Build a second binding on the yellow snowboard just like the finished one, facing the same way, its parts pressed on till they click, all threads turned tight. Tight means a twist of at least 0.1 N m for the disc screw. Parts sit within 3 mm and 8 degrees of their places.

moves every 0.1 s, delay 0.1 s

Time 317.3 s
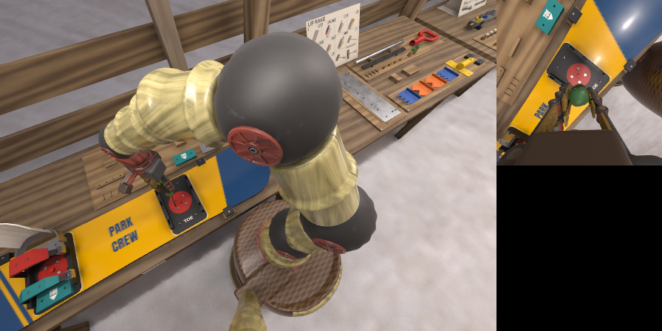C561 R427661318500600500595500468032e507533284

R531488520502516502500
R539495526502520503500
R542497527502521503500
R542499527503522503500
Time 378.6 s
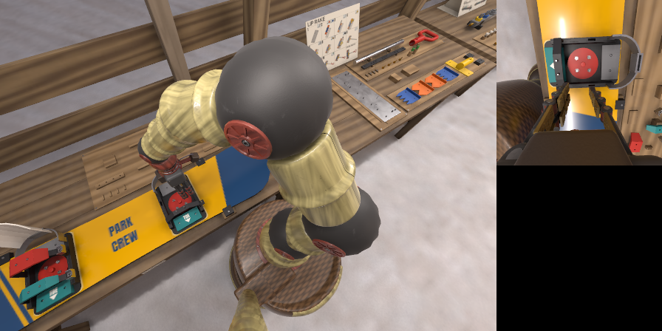C561 R439677323500600500447500585043e506535288

R516498553
R516498553
R515498553
R515498553
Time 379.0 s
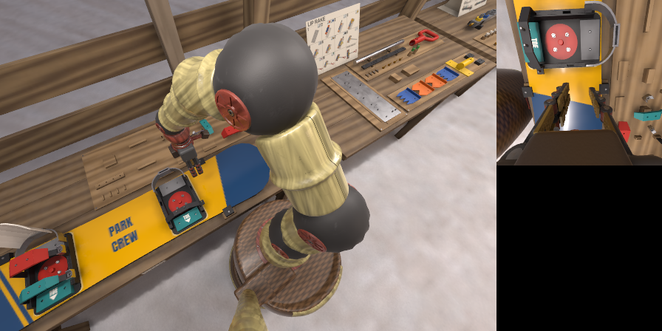C561 R445677348500600500447500585043e504537296

R515498553
R515498553
R515499552501501499500
R515499553
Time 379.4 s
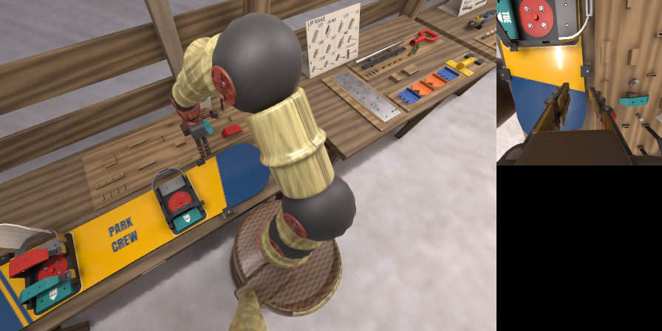C561 R451677370500600499448500585043e503540306

R515499553
R515498553
R515498552
R515498552
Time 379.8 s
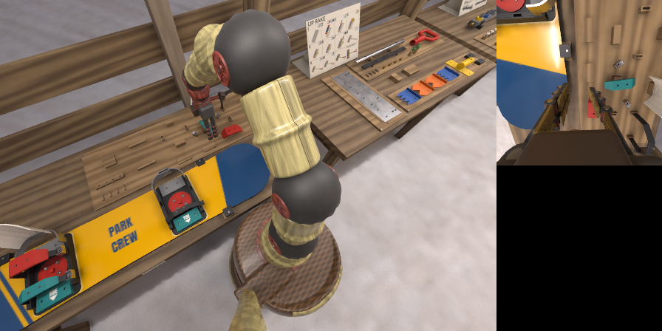C561 R457677393500600499448501585043e501544319

R515499552
R515499552
R514498553
R514498552501501500500
